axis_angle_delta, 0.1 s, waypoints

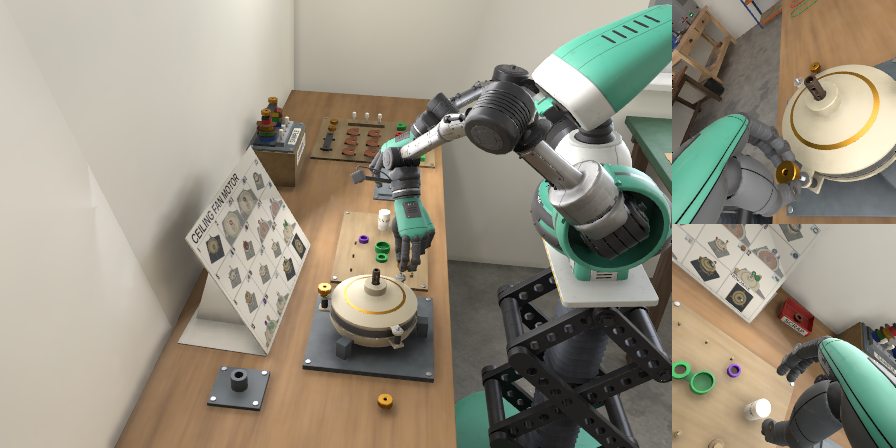R 442 -209 150, 0 1 -100, 100 1 0, 51, tips 15 14 124, 23 80 125, 6 80 125, -10 40 66, -22 39 60. L 409 96 119, 1 2 -100, 35 -94 -1, 19, tips 16 -30 124, 23 -63 125, 6 -64 125, -10 -43 56, -22 -42 51. Base. Camera 455 1283 926, 7 -85 -52, -99 -10 3

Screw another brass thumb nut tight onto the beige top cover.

right position: 0.0 0.0 0.1; gripper: 5.1; thumb: 0.0 0.1 0.0; index: 0.0 0.0 0.0; middle: 0.0 -0.1 0.0; ring: 0.0 0.0 -0.1; little: 0.0 0.0 0.0
left position: 0.4 -0.2 -1.0; rotation: 0.12 0.23 -0.97 0.3; gripper: 0.3; thumb: 0.0 -1.3 -0.3; index: -0.1 0.4 -0.1; middle: 0.0 0.9 -0.3; ring: 0.1 0.1 0.0; little: 0.1 0.1 0.0
base: 0.0 0.0 0.0
